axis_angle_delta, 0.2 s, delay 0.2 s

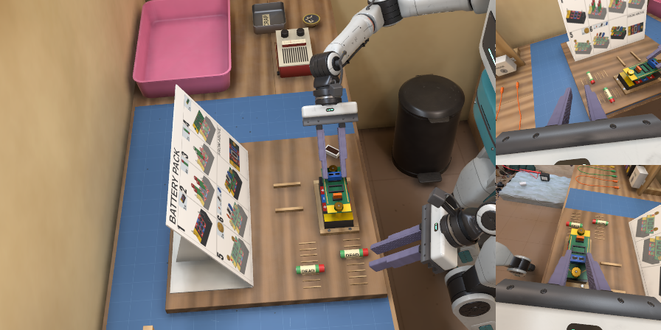R 489 54 119, -2 71 -71, 100 2 -1, 33. L 433 345 195, 73 -16 -67, -21 -98 0, 30. Base. Camera 606 1026 1266, 6 -66 -75, -100 1 -9

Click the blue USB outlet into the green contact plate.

right position: 0.0 0.1 -1.3; rotation: -0.95 0.30 -0.09 0.9; gripper: 2.3
left position: 0.2 0.1 -0.2; rotation: -0.34 0.94 -0.02 0.2
base: 0.0 0.0 0.0
